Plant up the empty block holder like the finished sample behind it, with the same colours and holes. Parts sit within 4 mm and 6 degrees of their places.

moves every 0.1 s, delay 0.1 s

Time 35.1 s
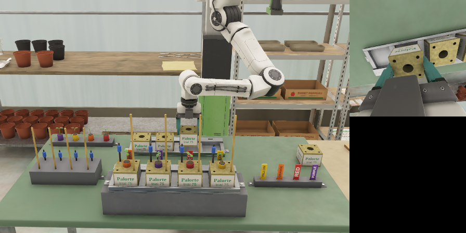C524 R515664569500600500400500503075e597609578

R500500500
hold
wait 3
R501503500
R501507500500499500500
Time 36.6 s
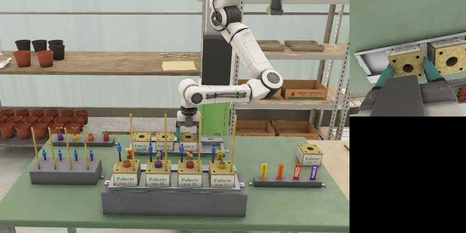C524 R515673569500600500400500503075e597612581

hold
R500500500500500500515
hold
hold
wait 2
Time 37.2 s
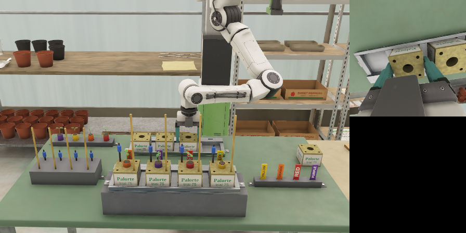C524 R515673569500600500400500503085e597612581

hold
R500493500
R500480500
R502470500e502487491
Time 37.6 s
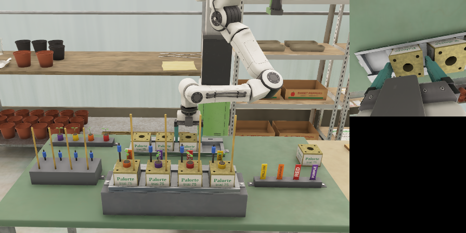C524 R515671569500600500400500503090e597612581

R507465499
R519468497
R535475494
R547482492
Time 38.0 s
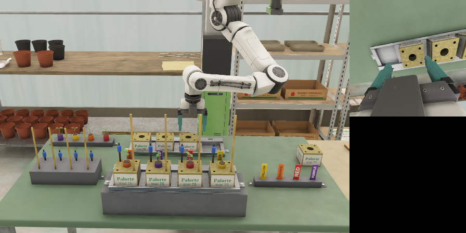C524 R520657568500600500400500503090e601606578

R553487491
R554491491e543479527
R554494490
R554495490
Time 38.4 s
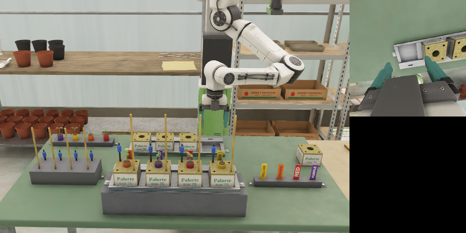C524 R543652564500600500400500503090e619599588

R554496491
R555498491
R555499490e525482533
R554499490e521481530
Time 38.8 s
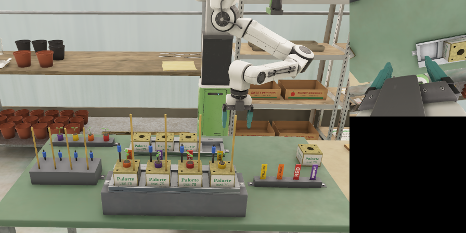C524 R566651559499600500400499503090e634592603

R554500491
R555501491500500499500
R554503490
R554503490
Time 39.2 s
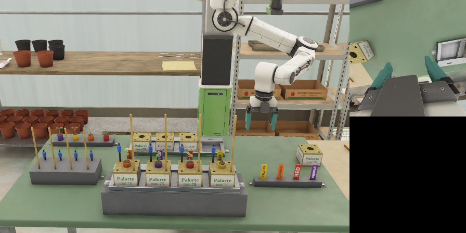C524 R589651555500600500400500503090e642585617

R554504491
R554506491e506492515
R554508490e504493510
R553509490e502497507
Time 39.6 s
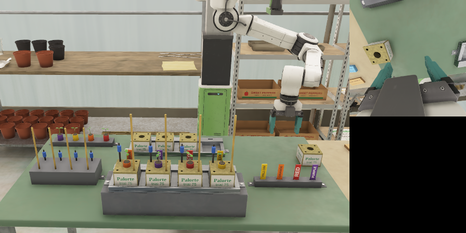C524 R612654550500600500400500503090e645582625

R551512491e500502504
R545515492e499503500
R536518494
R524518496
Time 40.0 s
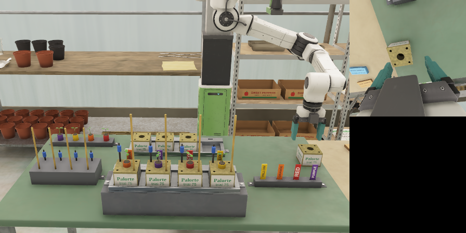C524 R633659547500600500400500503090e645582626

R512516498
R503511499
R500505499
R500501500
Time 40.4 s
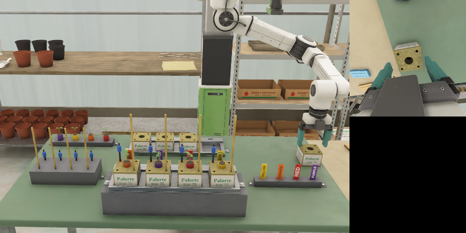C524 R638666546500600500400500503090e644585625

hold
hold
R499510500500501500500
R498520501500502500500
R498522501
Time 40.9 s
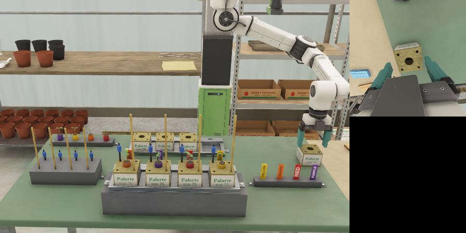C524 R638667546500600500400500503090e643586625

R499516500
R499508500
R499503500
hold
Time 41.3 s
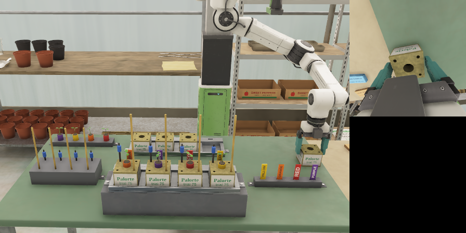C524 R637674546500600500400500504090e641590624

hold
R500499500500500500481
hold
hold
hold
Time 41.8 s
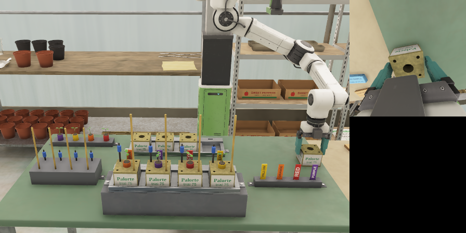C524 R637674546500600500400500504087e641590624

hold
hold
R500498500
R498488500e504491501
R493477501e507485503
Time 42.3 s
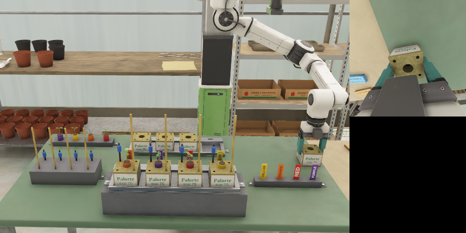C524 R637674546500600500400500505075e642590624

R479471505
R464471508
R455476510
R451482511
